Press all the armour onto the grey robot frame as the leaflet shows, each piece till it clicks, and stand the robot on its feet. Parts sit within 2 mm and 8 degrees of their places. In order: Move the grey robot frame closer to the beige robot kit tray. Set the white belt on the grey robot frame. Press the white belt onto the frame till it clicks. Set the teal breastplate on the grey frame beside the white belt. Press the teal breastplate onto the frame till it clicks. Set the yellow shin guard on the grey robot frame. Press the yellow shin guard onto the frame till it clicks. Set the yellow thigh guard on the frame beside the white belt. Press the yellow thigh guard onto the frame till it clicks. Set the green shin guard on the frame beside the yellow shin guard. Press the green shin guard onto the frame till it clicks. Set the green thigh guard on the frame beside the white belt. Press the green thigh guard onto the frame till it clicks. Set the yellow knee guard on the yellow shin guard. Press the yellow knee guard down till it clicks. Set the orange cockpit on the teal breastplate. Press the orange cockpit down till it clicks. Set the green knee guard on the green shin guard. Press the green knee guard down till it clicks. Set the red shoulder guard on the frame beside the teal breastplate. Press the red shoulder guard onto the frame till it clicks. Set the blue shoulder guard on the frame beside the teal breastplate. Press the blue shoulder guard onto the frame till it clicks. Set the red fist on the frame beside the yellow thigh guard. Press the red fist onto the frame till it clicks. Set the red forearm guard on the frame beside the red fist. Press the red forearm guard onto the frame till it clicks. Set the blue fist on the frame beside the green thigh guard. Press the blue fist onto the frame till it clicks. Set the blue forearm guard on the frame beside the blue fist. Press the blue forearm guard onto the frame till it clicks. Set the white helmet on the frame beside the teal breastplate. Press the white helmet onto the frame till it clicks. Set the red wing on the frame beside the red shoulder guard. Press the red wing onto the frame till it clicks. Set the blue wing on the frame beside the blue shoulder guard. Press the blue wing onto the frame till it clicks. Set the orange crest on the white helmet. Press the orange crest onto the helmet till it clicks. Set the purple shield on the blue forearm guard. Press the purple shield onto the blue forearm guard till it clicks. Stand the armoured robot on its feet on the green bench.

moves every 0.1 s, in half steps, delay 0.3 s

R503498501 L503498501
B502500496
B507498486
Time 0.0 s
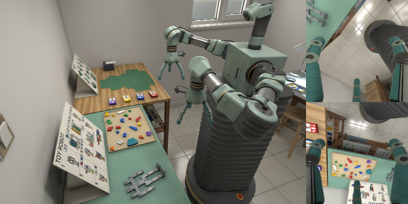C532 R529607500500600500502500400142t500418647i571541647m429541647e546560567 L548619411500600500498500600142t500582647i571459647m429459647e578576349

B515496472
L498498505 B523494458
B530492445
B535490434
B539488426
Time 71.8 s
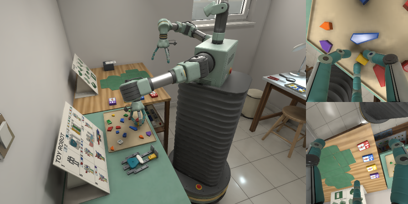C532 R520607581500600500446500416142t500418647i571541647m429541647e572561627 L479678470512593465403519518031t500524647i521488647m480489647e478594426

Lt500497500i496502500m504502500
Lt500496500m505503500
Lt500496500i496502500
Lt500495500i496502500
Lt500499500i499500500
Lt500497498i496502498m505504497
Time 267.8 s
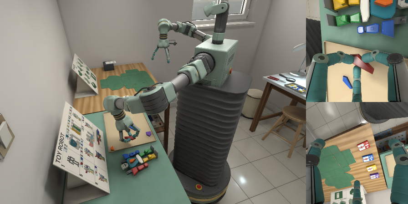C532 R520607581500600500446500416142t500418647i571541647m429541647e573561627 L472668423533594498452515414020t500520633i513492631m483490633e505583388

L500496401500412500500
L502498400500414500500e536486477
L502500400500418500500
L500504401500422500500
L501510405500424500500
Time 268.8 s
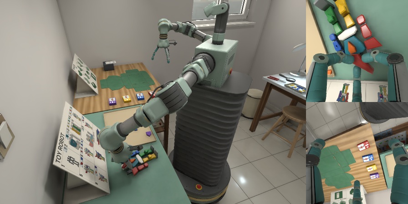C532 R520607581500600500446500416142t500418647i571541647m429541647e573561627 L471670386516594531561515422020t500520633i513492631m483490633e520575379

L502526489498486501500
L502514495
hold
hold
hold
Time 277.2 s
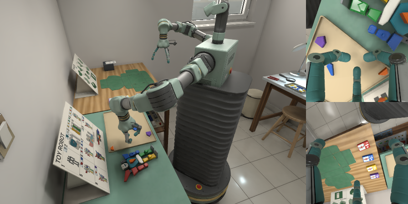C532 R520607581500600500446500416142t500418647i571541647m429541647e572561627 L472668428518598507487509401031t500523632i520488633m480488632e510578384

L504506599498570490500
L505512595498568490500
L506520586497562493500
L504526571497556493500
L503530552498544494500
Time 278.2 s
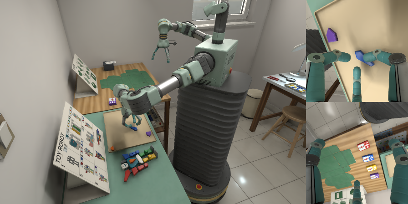C532 R520607581500600500445500416142t500418647i571541647m429541647e572560627 L472673459528595485418516446031t500523632i520488633m480488632e488598408

hold
hold
hold
L503508501
L503520501
L503530501
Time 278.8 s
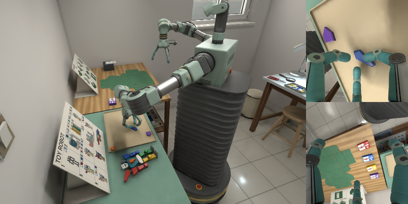C532 R520607581500600500446500416142t500418647i571541647m429541647e572560627 L472676460528595484416516449031t500523632i520488633m480488632e488600410

L503532501
L503526501
L503520501
hold
hold
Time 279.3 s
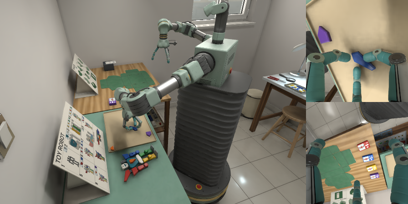C532 R520607581500600500445500416142t500418647i571541647m429541647e572560627 L472680461528595484416516449031t500523632i520488633m480488632e488602411

hold
hold
Lt500497501i496502500m503502501
Lt500496501i496503500
Li496503500m504503501
Lt500496500i496503500m504503500
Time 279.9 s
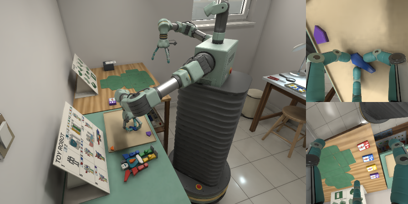C532 R520607581500600500445500416142t500418647i571541647m429541647e572560627 L472682461527595485416516448030t500523632i520488633m480488632e488603411

Lt500501500m504503500
Lt500499499i497502498m502502498
Lt500498498i496502497m504503497
L504498499t500497498
L504492499t500496498i497501499m504503497
L504480499t500497499i498501499
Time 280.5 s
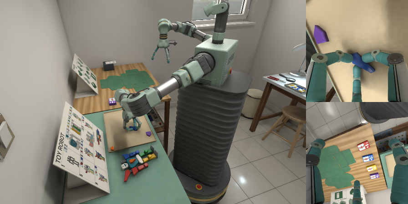C532 R520607581500600500445500416142t500418647i571541647m429541647e572560627 L472682461527595485416516448022t500520633i516491633m484490633e488603411

L504470500i499501500m502504498
L503472501t500498500i501500501m501504499
hold
Lt500498499
hold
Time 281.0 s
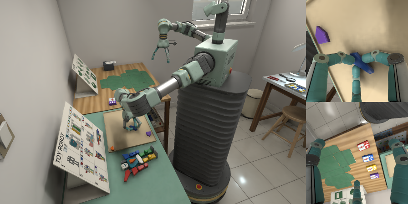C532 R520607581500600500446500416142t500418647i571541647m429541647e572560627 L472681461528595484416516449019t500520632i512493630m485489632e488602411

hold
L502476493
L499454481498498501500
L492438452498494501500
L486438422498490501500
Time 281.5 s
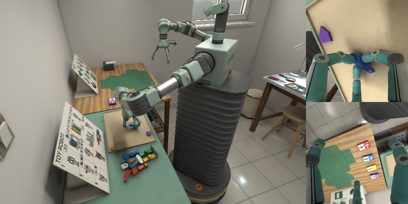C532 R520607581500600500445500416142t500418647i571541647m429541647e572560627 L472679461528595484416516449020t500520633i513493631m484490633e488601410

L480452390499488498500
L476466374499486498500
L475482364497486499500
L474490362497486499500
L473494360497484499500
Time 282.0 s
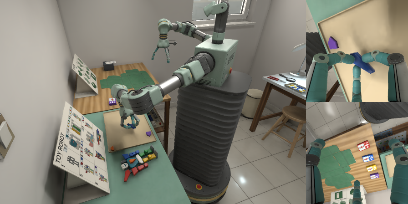C532 R520607581500600500446500416142t500418647i571541647m429541647e572560627 L470670451528595485418515445020t500520633i513493631m484490633e491594403

L473498360497484499500
L475502359497484499500
L475510364497486499500
L478526373497488499500
L480540390498488501500
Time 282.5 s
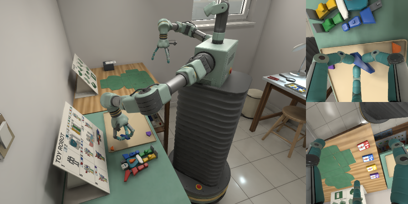C532 R520607581500600500446500416142t500418647i571541647m429541647e573561627 L465668424531594487424516437020t500520633i513493631m484490633e500587392

L486550422
L492548452498494501500
L498534477
hold
hold
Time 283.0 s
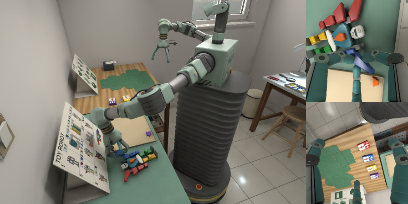C532 R520607581500600500446500416142t500418647i571541647m429541647e573561627 L460674400533594489430516430020t500520633i513493631m484490633e502587390

hold
hold
L504498500497502497500
L504500500496504495500
L503502501497504493500
L502504499
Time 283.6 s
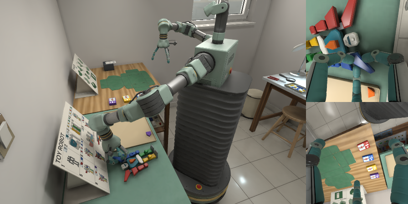C532 R520607581500600500445500416142t500418647i571541647m429541647e573561627 L460678397533594489431516429020t500520633i513493631m484490633e501589392

L503506501
L504508500
hold
hold
L503498501
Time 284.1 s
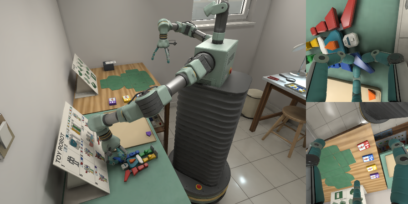C532 R520607581500600500445500416142t500418647i571541647m429541647e573561627 L460679397536592487430517430020t500520633i513493631m484490633e500591393

hold
hold
Lt500499499m501502499
Lt500500501m500501500
Lt500502500i501499500m499499500
Lt500503500i503498500m497498500
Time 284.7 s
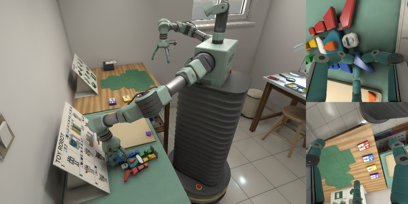C532 R520607581500600500446500416142t500418647i571541647m429541647e573561627 L460680397536592487430517430020t500520633i513493631m484490633e500591394

Lt500504500i504498500m496498500
Li505497500
Lt500501500i504498501
Li503498501
L502494499
L502490499t500499500i502499501
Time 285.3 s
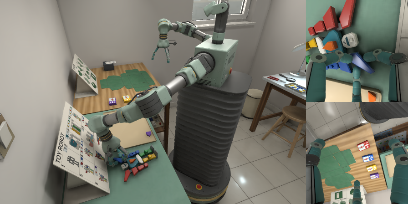C532 R520607581500600500446500416142t500418647i571541647m429541647e573561627 L460680397536592487430517430027t500524633i516491631m481488633e499591394

L502484499
L503480501
L503480501
hold
L504490500
hold
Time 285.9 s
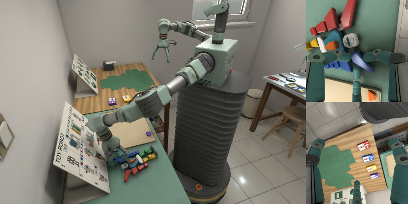C532 R520607581500600500446500416142t500418647i571541647m429541647e573561627 L460679397536592487430517430030t500523633i520489632m480488633e500590393

hold
hold
L504498499503502507500t500495500i497502500m504503500
L504498499506502515500i496502500
L506498498506502521500t500495500i496502500m504503500
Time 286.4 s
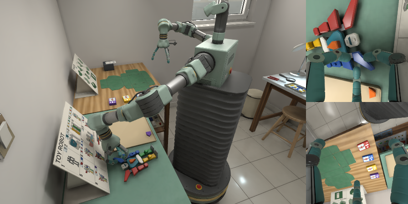C532 R520607581500600500445500416142t500418647i571541647m429541647e573561627 L460677397536592487430517430030t500523633i520489632m480488633e500590393

L507496497509502522500t500496500i496502500m505503500
L508498499509502522500t500497500i496502500m505503500
L507498497509502522500t500496500i496502500m505503500
L507498497509502522500t500496500i496502500m505503500
L509498496509502522500t500496500i496502500m505503500
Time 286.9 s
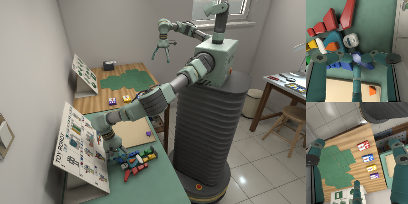C532 R520607581500600500446500416142t500418647i571541647m429541647e573561627 L460678397526596489428512432019t500517633i516491632m485492633e504586389

L509498496509502524500t500496500i496503500m505503500
L509498496509502524500t500495500i496503500m505503499
L509500496509500524500t500495500i496503500m505503499
L507500497511500522500t500495500i496502500
L508504499t500495500i495502500
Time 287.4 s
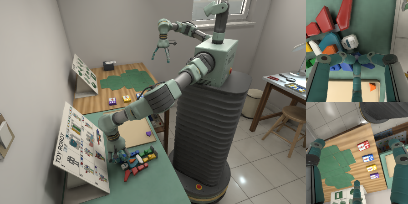C532 R520607581500600500445500416142t500418647i571541647m429541647e573561627 L460678396511599495426505433005t500511633i510494633m492496633e509580385

L506508500504500509500t500498498i498501498m503502498
L504516500t500496497i496502497m505503496
L503524501t500493495i492505493m509506493
L502528499t500487490i483509486m517510485
L503534501t500481485i477513477m524515476
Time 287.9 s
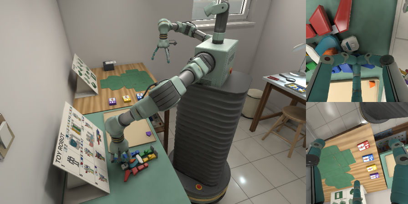C532 R520607581500600500446500416142t500418647i571541647m429541647e573561627 L461679396500600500425500434000t500507634i507496634m494496634e514575382

L504532499i478513478
hold
L504518499
L504504499i478512479
L504490499e508502493
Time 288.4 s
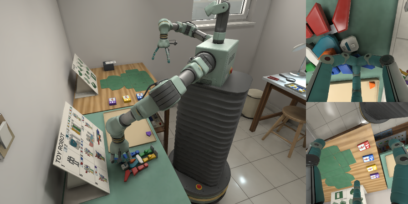C532 R521607582500600500445500416142t500418647i571541647m429541647e572561627 L461680396499600500425499433000t500506631i506497631m495496631e513576382

L504474499
L504454499
L506438500m523514476
L507446502
L505466502
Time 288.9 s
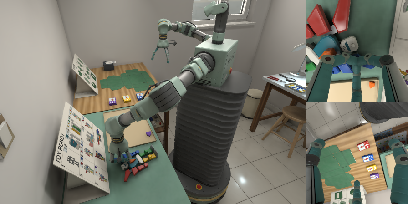C532 R520607581500600500446500416142t500418647i571541647m429541647e572561627 L461679396500600500425500434000t500506632i506497632m496497632e514576382

hold
hold
hold
Lt500484487i479511480m521513479
L495490510500498500500t500487488i482509482m518511481
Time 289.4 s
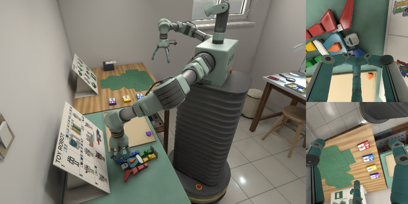C532 R521607581500600500445500416142t500418647i571541647m429541647e573561627 L461671396500600499425499434000t500506632i506497632m496497632e518572380

L485478527500492500500t500499495i494502492m506503492
L464472555500482500500t500513501i508494499m491494499
L443476585500468500500t500517501i513491501m485490501
L429492603500458500500
L423514612500452500500m491494502
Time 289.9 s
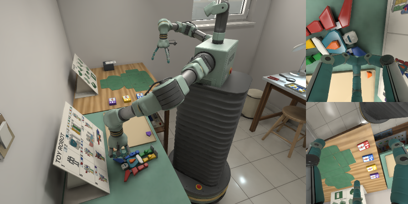C532 R520607581500600500445500416142t500418647i571541647m429541647e573561627 L460671397500600500426499433000t500506632i506497631m495497632e517572380

L435534596500458500500t500502500m496499501
L456546569500468500500
L478544537t500499500m500501500
L493528516501490502500i500501500
hold
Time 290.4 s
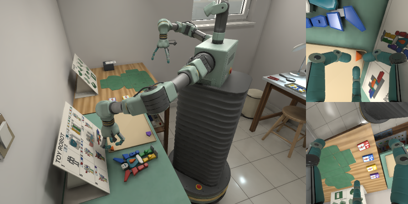C532 R520607581500600500445500416142t500418647i571541647m429541647e572561627 L446672416501600500447500415029t500523633i519488632m481488633e506582387

Lt500499500i499501500
Lm501501500
hold
L503498501
L503506501
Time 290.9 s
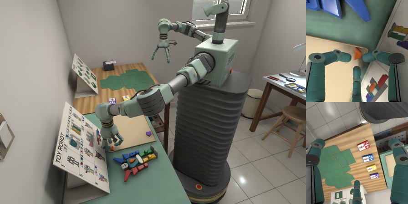C532 R520607581500600500446500416142t500418647i571541647m429541647e573560627 L444677419500600500453500412028t500522633i519489632m481488633e502587391

L504514500
L506522500
L506522500
L504520500
L503514503
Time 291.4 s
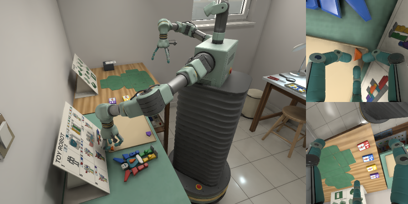C532 R520607581500600500445500416142t500418647i571541647m429541647e573561627 L444678419500600500453500412026t500521633i518489632m482489633e501587391

L506508509
L510502513
L514498518
L514496520
L515496522
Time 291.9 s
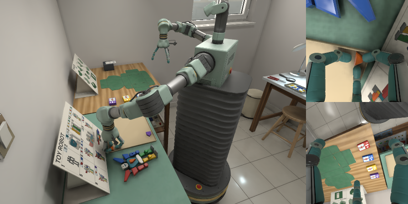C532 R520607581500600500446500416142t500418647i571541647m429541647e573561627 L445682420500600500452500412026t500521633i518489632m482489633e501589392

L514496520
L515496522
L514496520
L510496515
hold
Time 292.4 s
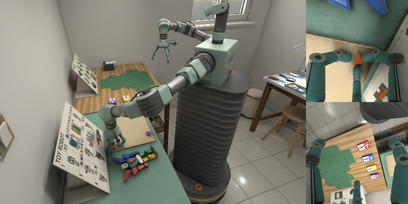C532 R520607581500600500446500416142t500418647i571541647m429541647e573561627 L447682423500600500452500412026t500521633i518489632m482489633e501589392

L503490503
L502482499
L502470499
L502462499
L503468501
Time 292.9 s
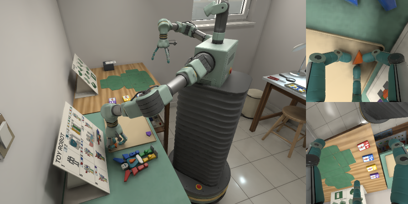C532 R520607581500600500445500416142t500418647i571541647m429541647e573561627 L448682426500600500453500412026t500521633i518489632m482489633e501589392

hold
hold
hold
hold
L499496496500488500500t500499499i498501499m502501499
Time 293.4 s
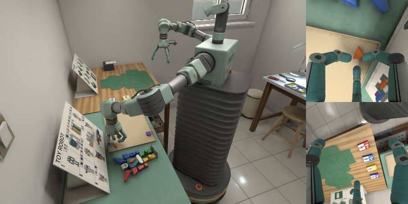C532 R520607581500600500446500416142t500418647i571541647m429541647e573560627 L448677426500600500453500412026t500521633i518489632m482489633e502587391

L497496493500476500500t500496498i494503497m506504497
L497496493500476500500t500499499i498501499m502502499
Lt500496498i494503497m506504497
Lt500500502i502499502m498499502
L503496501500498500500
hold
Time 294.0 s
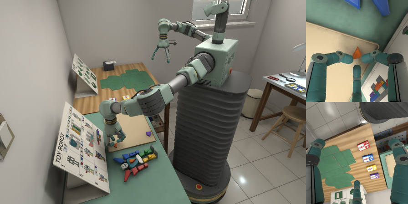C532 R520607581500600500446500416142t500418647i571541647m429541647e573561627 L447677425500600500461500408019t500519631i515491631m485492631e502587391

Lt500501500
L503504501
L503516501
L503528501
L503532501
L503528501
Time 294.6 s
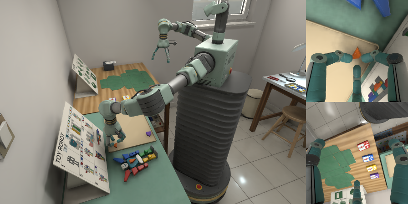C532 R520607581500600500446500416142t500418647i571541647m429541647e573561627 L447677425500600500463500407022t500519633i516490632m484491633e502587391

L504522499
L504514499
hold
L503500501
hold
